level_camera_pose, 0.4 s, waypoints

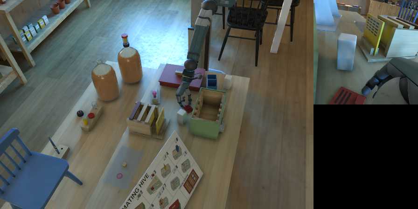R 75 1244 1122, 25 87 -42, -86 0 -51, 20, tips 15 22 124, 15 71 125, 6 43 74. Base. Camera 2065, -6 74 67, 100 8 0
R519811531525587458414500449020t500500500i500500500m500500500 B500500500

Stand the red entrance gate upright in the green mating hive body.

R519812531525587457414500449014t500504500i500496500
